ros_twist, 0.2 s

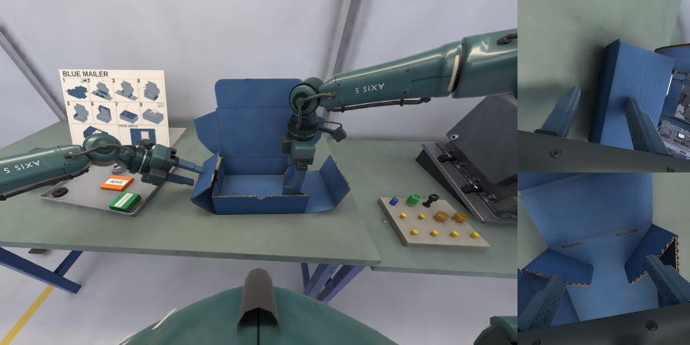R 479 -101 83, 0 -1 -100, -100 -1 0, 94. L 488 189 65, 27 -74 -61, -2 -64 77, 53. Base. Head 0 41. Camera 112 0 406, 75 0 -66, 0 -100 0

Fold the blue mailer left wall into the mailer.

right_twist: {linear: {x: 0.000, y: 0.000, z: 0.000}, angular: {x: 0.00, y: 0.00, z: 0.00}}
right_gripper: {position: 0.095}
left_twist: {linear: {x: 0.002, y: -0.085, z: 0.011}, angular: {x: 0.07, y: -0.01, z: -0.03}}
left_gripper: {position: 0.050}
cmd_vel: {linear: {x: 0.000, y: 0.000}, angular: {z: 0.00}}
head: {pan: 0.00, tilt: 0.00}
